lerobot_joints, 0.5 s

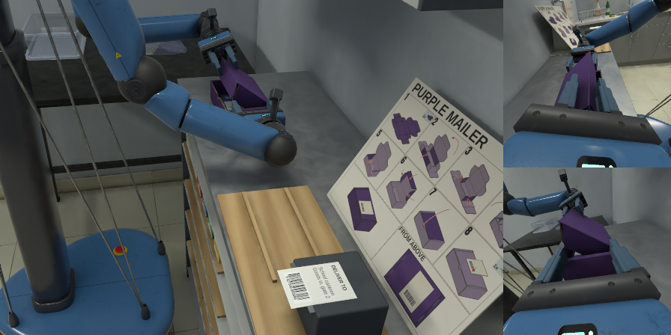R joints 17 14 56 82 -106 69, 466 -110 74, -2 100 -2, 100 2 0, 80. L joints 7 -3 93 79 -91 71, 430 37 122, 9 -98 -19, -95 -3 -32, 35. Torso joints 750. Base. Camera 170 -1210 637, 22 81 -55, 97 -24 4
{"right_j1.pos": 16.6, "right_j2.pos": 14.2, "right_j3.pos": 55.9, "right_j4.pos": 82.4, "right_j5.pos": -106.3, "right_j6.pos": 68.9, "right_grip.pos": 85, "left_j1.pos": 6.8, "left_j2.pos": -3.1, "left_j3.pos": 93.3, "left_j4.pos": 78.9, "left_j5.pos": -91.5, "left_j6.pos": 71.2, "left_grip.pos": 37, "t1.pos": 749.6, "forward.pos": 0.0, "left.pos": 0.0, "turn_left.pos": 0.0}

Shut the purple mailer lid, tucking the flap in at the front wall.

{"right_j1.pos": 16.4, "right_j2.pos": 14.1, "right_j3.pos": 55.5, "right_j4.pos": 80.4, "right_j5.pos": -105.3, "right_j6.pos": 68.0, "right_grip.pos": 85, "left_j1.pos": 7.3, "left_j2.pos": -6.1, "left_j3.pos": 89.9, "left_j4.pos": 80.7, "left_j5.pos": -87.5, "left_j6.pos": 47.1, "left_grip.pos": 36, "t1.pos": 748.5, "forward.pos": 0.0, "left.pos": 0.1, "turn_left.pos": 0.0}
